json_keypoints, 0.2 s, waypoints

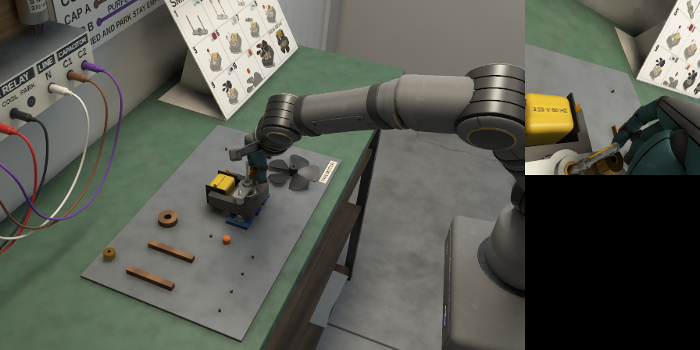R 549 -55 931, 0 1 -100, 52 -86 -1, 17, tips 13 19 91, 14 60 92, 5 37 61. Base. Camera 339 749 1608, 18 -75 -63, -96 -26 3
{"arm": {"points": [548.9, -56.1, 1051.3, 539.0, -39.5, 931.5, 558.2, -71.2, 931.2], "thumb": [13.2, 18.5, 90.8], "index": [14.3, 59.7, 92.1], "middle": [5.4, 36.5, 61.2]}, "base": [0.0, 0.0, 0.000]}

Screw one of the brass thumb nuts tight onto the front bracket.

{"arm": {"thumb": [13.3, 18.6, 90.8], "index": [14.3, 60.4, 92.1], "middle": [5.4, 36.3, 62.6]}, "base": [0.1, 0.1, 0.000]}
